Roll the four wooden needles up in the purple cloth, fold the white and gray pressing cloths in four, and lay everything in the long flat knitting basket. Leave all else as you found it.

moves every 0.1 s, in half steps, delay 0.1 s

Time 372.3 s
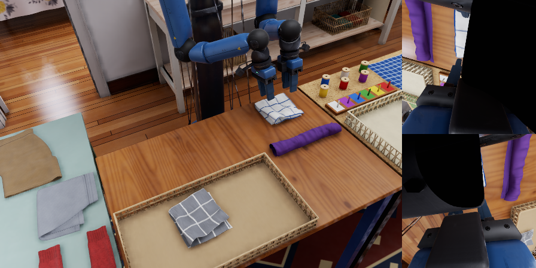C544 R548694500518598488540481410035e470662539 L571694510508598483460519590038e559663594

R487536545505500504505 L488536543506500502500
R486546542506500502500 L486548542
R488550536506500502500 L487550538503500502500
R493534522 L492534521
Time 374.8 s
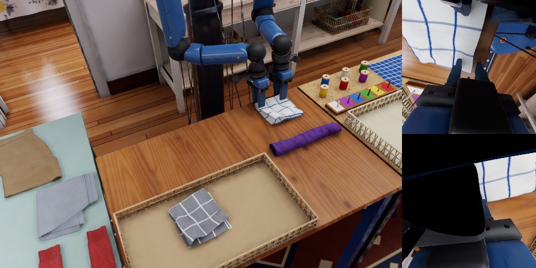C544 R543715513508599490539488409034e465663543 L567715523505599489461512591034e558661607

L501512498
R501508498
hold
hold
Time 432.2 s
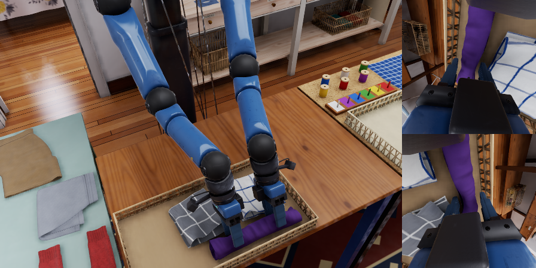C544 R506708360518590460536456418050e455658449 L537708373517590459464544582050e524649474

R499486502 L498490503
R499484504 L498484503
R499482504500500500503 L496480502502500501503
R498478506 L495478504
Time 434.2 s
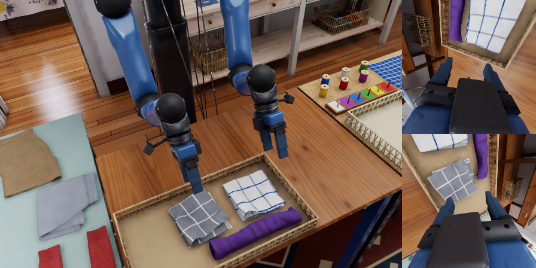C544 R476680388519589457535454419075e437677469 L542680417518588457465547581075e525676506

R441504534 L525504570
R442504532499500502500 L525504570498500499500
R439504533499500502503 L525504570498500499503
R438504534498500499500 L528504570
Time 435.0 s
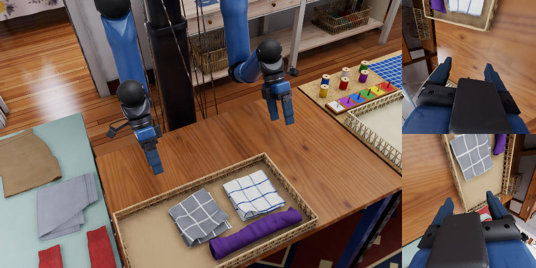C544 R446680405520587455535451420079e425684486 L555680453519587454466550580079e526685532

R439504530 L528504567
R464504516 L518504540501498498500
R489504502500500500500 L507504510
hold
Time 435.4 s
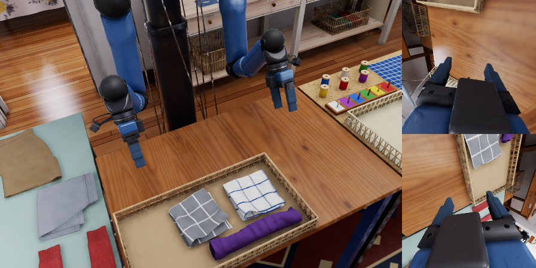C544 R437679410520587455535450421079e422685491 L558680463520587454466550579079e524686539

hold
hold
hold
R500502500
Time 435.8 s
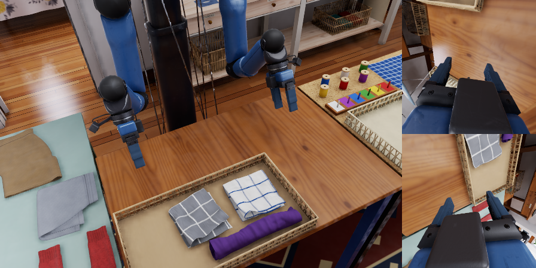C544 R437680409520587455535451420079e422685491 L558680462520587454466550580079e524686538

R500502500 L501502498
hold
hold
R500502497
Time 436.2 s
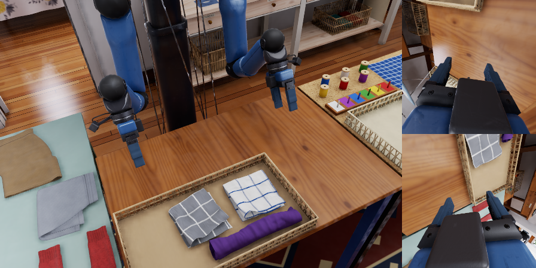C544 R437680410520587455535451420079e422685491 L558680462520587454466550580079e524686538

hold
hold
hold
hold
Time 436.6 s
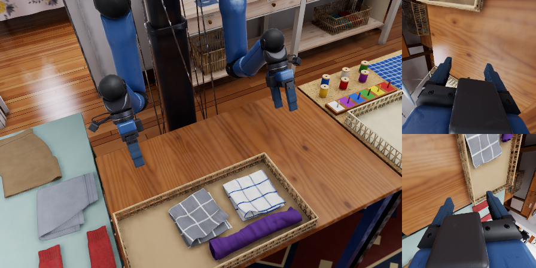C544 R437679410520587455535451420079e422685490 L558680462520587454466550580079e524686538

hold
hold
hold
hold
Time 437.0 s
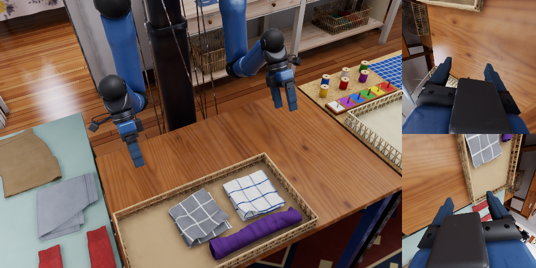C544 R437679410520587455535451420079e422685490 L558680462520587454466550580079e524686538

done
